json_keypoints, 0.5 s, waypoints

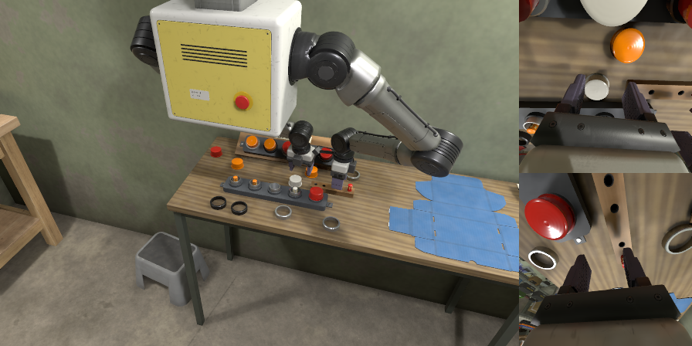R 274 -280 80, 0 0 -100, 100 -9 0, 53. L 328 -127 65, 18 -2 -98, -11 -99 0, 61. Base. Camera -797 -351 914, 75 26 -61, 32 -95 -1
{"right": {"points": [274.3, -280.5, 199.9, 237.9, -277.0, 79.9, 310.7, -283.3, 79.9]}, "left": {"points": [306.6, -124.8, 183.1, 323.1, -166.6, 64.8, 332.2, -86.6, 65.2]}, "base": [0.0, 0.0, 0.000]}

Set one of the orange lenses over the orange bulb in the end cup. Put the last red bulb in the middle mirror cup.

{"right": {"points": [304.7, -321.4, 193.3, 268.6, -318.0, 73.2, 341.4, -324.3, 73.4]}, "left": {"points": [345.7, -157.6, 173.8, 376.2, -198.0, 57.8, 376.3, -117.5, 57.6]}, "base": [0.1, 0.1, 0.000]}
